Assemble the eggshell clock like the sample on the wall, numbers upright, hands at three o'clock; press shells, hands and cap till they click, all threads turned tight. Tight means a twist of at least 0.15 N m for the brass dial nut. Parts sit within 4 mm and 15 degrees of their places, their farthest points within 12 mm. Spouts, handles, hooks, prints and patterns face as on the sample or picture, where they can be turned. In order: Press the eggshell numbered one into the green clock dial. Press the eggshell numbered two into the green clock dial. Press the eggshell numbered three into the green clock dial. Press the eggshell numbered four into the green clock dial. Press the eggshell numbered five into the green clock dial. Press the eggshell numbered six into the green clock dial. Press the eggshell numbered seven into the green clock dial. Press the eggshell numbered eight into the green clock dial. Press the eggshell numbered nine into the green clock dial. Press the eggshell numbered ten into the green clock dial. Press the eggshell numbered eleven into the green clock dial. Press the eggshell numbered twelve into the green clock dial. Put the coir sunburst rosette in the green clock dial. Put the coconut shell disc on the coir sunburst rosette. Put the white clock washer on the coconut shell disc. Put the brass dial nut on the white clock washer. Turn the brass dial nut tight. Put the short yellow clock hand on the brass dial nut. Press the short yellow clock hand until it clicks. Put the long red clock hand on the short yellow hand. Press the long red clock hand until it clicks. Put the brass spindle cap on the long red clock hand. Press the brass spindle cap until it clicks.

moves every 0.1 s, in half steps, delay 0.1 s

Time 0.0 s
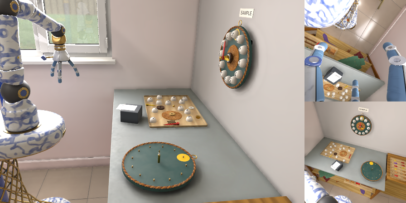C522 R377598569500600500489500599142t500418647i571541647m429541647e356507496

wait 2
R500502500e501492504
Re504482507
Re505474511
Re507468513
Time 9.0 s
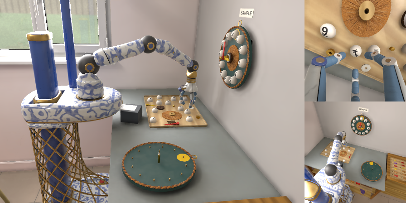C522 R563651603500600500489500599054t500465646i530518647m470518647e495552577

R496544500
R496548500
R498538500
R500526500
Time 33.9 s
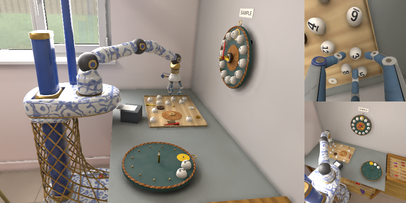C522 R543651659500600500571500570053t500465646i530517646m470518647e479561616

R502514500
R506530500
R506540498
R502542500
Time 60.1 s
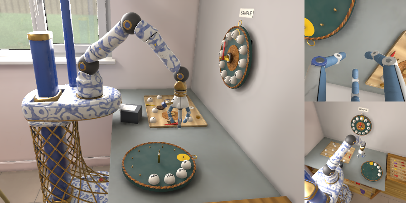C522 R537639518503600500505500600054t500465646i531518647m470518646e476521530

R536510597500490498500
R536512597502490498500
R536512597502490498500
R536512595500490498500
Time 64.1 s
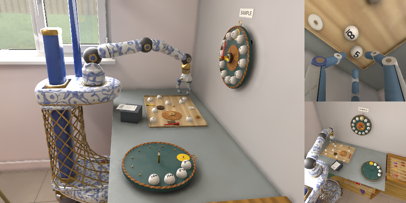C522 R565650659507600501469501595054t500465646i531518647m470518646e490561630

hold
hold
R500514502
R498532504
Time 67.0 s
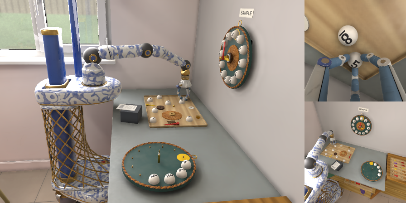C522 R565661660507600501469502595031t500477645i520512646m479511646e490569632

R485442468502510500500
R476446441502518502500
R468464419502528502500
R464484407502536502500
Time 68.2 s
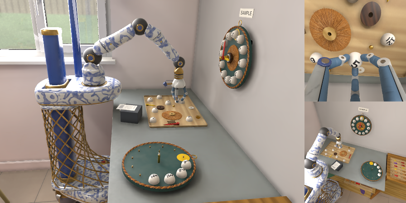C522 R544646608504600500543498590031t500477645i520512646m479512646e480529605

R464494403502544504500
R461494401500544502500
R462494405500544502500
R464492405500544504500
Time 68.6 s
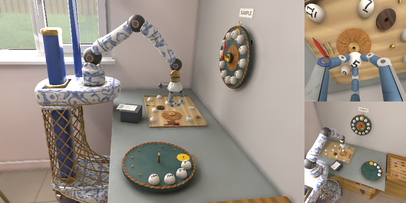C522 R535645586503600500571498570031t500476645i520511646m479512646e476525595

R464492403500544504500
R462494403498544502500
R462494403498544502500
R462494403500542502500e491500470
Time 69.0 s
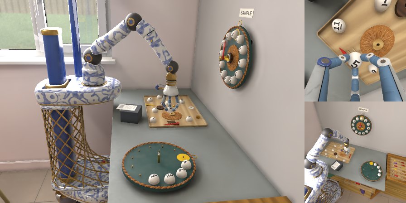C522 R528644567501600500589499546031t500476645i520511646m479512646e474523589

R462494403500544502500e493504470
R462494403498544504500
R462494403498544504500
R464494403498544502500
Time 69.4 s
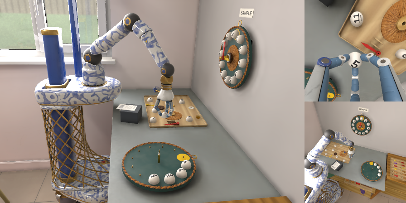C522 R519642546499600500599501514031t500476645i520511646m479512646e472524582

R462494405498544502500
R462492405498544502500
R462494403498544500500
R462494403496544500500
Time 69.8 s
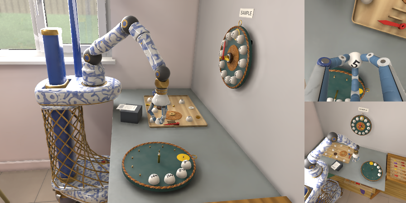C522 R509641522497600499597503475031t500476645i520511646m479512646e470528570

R462494403496544502500
R464492405498542502500
R464494405498544500500
R462494405496544500500
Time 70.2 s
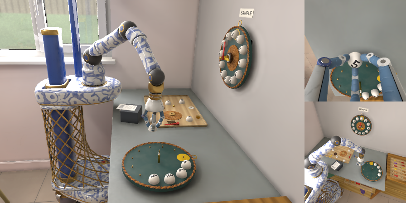C522 R501639500496600499583503444031t500476645i520511646m479512646e468536560

R462494403496544502500
R464494405496542502500
R466496415496540500500t500521490i473484483m529486482
R470496429496538500500t500522488i471483481m531485480
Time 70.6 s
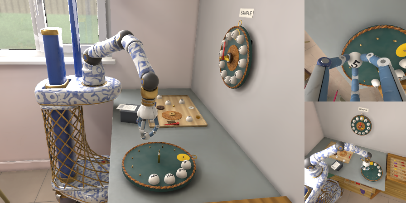C522 R493638481494600499563503422031t500476645i520511646m479512646e465545551

R479496449498530500500t500523488i470483480m532484479
R487498466498522500500
R494500484498512500500
R498500496498504500500
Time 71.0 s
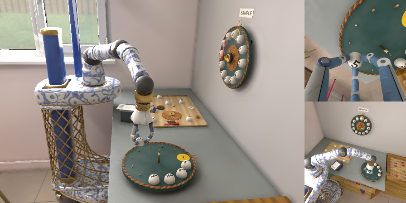C522 R488638469493600499542502409031t500477645i520512646m479512646e461555542

hold
hold
hold
B500494500
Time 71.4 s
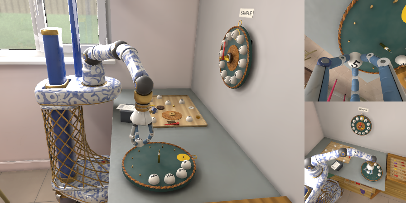C522 R488638469493600498541501409031t500477645i520512646m479512646e461554543

B499484500
B499474500
B499467500
B499462500
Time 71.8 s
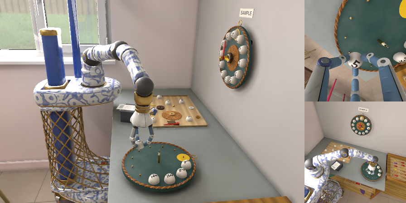C522 R488638461493600498541501409031t500477645i520512646m479512646e462554532

B498461499
B498462499
R500498500 B499467500
B499474500
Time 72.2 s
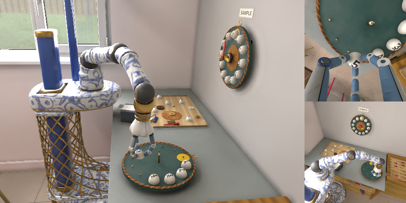C522 R489638443493600498541501409031t500477645i520512646m479512646e463554516

B499485500
hold
hold
hold
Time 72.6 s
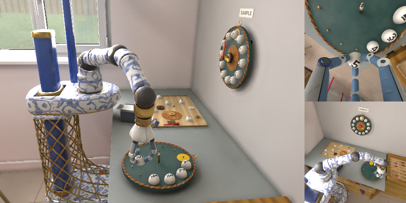C522 R490638438493600498541501409031t500477645i520512646m479512646e463554512

hold
hold
hold
R502516498500498500500
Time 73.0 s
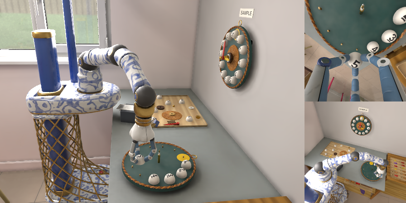C522 R490638438493600498541501409031t500477645i520512646m479512646e463554512

R502536498500496500500
R502548498500496500500
R502552498500494500500
R502542496
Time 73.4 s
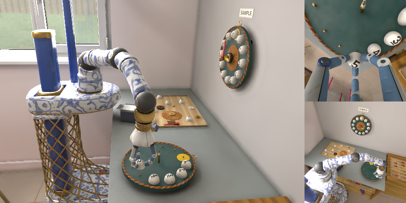C522 R490646438493600498543501410031t500477645i520512646m479512646e464561510

R500530498500496500500
R500520500
R500516500
R500516500
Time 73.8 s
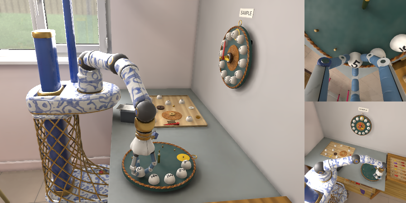C522 R490652437493600498546502411031t500477645i520512646m479512646e463564509

R500518500
R500516500
R500516500
R500522500500500500500
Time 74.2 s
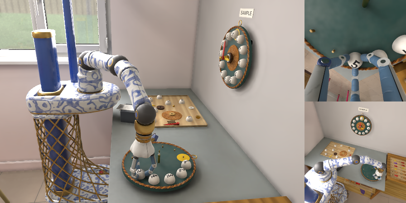C522 R491654437493600498546501411031t500477645i520512646m479512646e463566509

R500526500i470482479m530483480
R500530502
R500534500
hold
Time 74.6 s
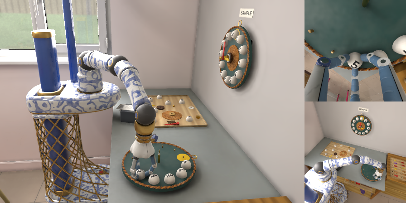C522 R491655437493600497546500411031t500476645i520511645m479511645e463566509

hold
R500522500t500518492i476486487m524487487
R500512502t500506498i491495497m509495497
R498506502t500499500i500500501m500500501
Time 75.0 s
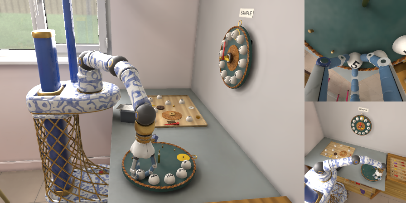C522 R491655437493600497546501411031t500476645i520511645m479511645e463567509

R498498500t500499500i501500500m499501500
R500476502t500498500i501500500
R500454508t500498500i501500499m499501499
R505444538500496500500t500494500i506504500m495503500
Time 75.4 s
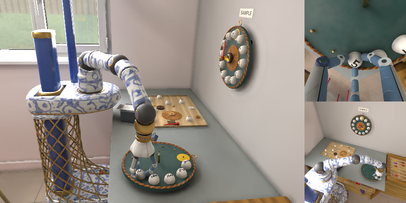C522 R491651438493600498546501411035t500474645i522512646m478512645e464561510

R508450572500492500500t500494501i507505501m493504501
R513470596502492500500t500494501i507504501m494504501
R513490608502492500500
R513500610502492500500
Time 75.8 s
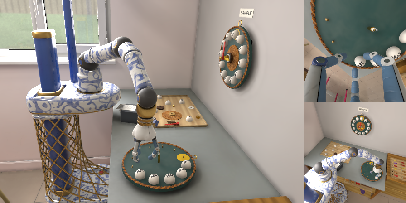C522 R493643454494600497550501414050t500467646i528516646m471516646e469540524

R511502612502492500500
R511504610502492500500i501501500e516454566
R513504610502492500500e514460566
R513504608502492502500t500499500e506462560
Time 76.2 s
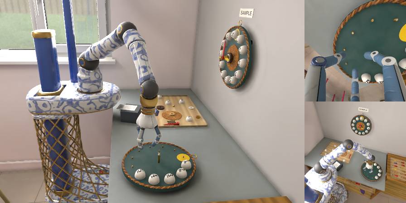C522 R495644478495600497556500417052t500466646i530517646m470517646e471528539

R513504608502492502500e502466558
R513504608502492500500e502468558
R513504610502492500500
R511504610502492500500
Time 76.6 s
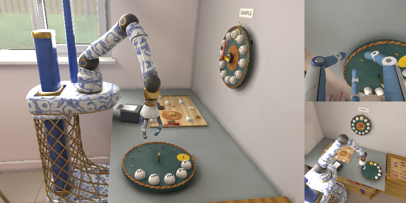C522 R498644503495600497561501421053t500465646i530518646m470517646e472521552

R511504610504492500500
R513504610502492500500
R513504610502492500500
R511504610502492500500
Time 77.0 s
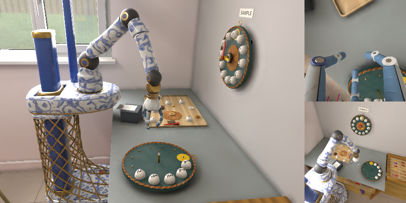C522 R501645524496600498565501424053t500465646i530518646m470517646e471517562

R511504608502492500500
R513504608502492500500
R513504610502492500500
R513504610502492498500
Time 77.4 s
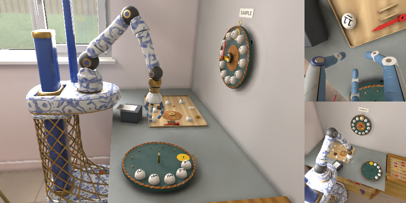C522 R504646548496600498570501428053t500465646i530518646m470517646e470515575

R511504608502492498500
R511504608502492500500
R513504610502492500500
R513504610502492500500
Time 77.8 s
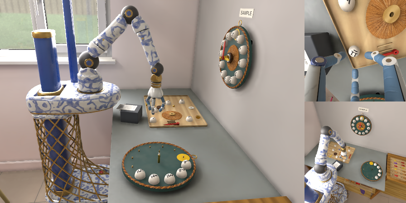C522 R506647572497600499574501433053t500465646i530518646m470517646e469515589

R511504608502492500500
R511504608502492498500
R511504608502492498500
R511502608502492500500
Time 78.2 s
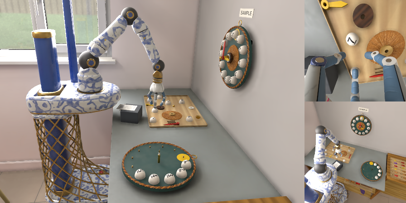C522 R510648600498600499579501438053t500465646i530518646m470517646e466518605

R513504608502492500500e484524562
R513504610502492498500e484526560
R511504610500492498500
R511504608500492498500
